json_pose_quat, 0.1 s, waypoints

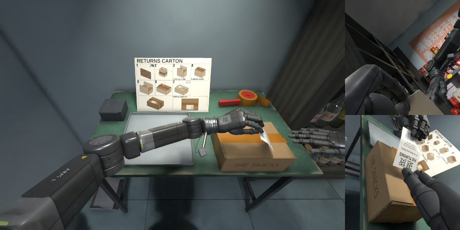R 412 -489 888, 11 22 -97, 44 87 24, 29, tips 55 104 75, 27 143 97, 4 154 102, -18 145 98, -40 123 85. L 452 -268 968, 2 -93 -38, 11 37 -92, 0, tips 16 -47 122, 20 -56 125, 5 -57 123, -12 -50 120, -27 -56 109. Base. Head 3 41. Camera 105 1 1365, 72 5 -69, 6 -100 -1
{"right": {"position": [0.412, -0.489, 0.888], "rotation": [0.027, 0.229, 0.966, 0.120], "gripper": 0.029, "thumb": [0.055, 0.104, 0.075], "index": [0.027, 0.143, 0.097], "middle": [0.004, 0.154, 0.102], "ring": [-0.018, 0.145, 0.098], "little": [-0.040, 0.123, 0.085]}, "left": {"position": [0.452, -0.268, 0.968], "rotation": [0.039, 0.042, 0.828, -0.557], "gripper": 0.000, "thumb": [0.016, -0.047, 0.122], "index": [0.020, -0.056, 0.125], "middle": [0.005, -0.057, 0.123], "ring": [-0.012, -0.050, 0.120], "little": [-0.027, -0.056, 0.109]}, "base": [0.000, 0.000, 0.000], "head": [0.059, 0.709]}

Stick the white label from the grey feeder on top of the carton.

{"right": {"position": [0.411, -0.489, 0.889], "rotation": [0.030, 0.229, 0.965, 0.127], "gripper": 0.028, "thumb": [0.055, 0.104, 0.074], "index": [0.027, 0.142, 0.098], "middle": [0.004, 0.153, 0.103], "ring": [-0.018, 0.144, 0.098]}, "left": {"position": [0.452, -0.267, 0.969], "rotation": [0.036, 0.047, 0.829, -0.557], "thumb": [0.020, -0.066, 0.113], "index": [0.020, -0.040, 0.118], "middle": [0.004, -0.050, 0.120]}, "base": [0.000, 0.000, 0.001]}
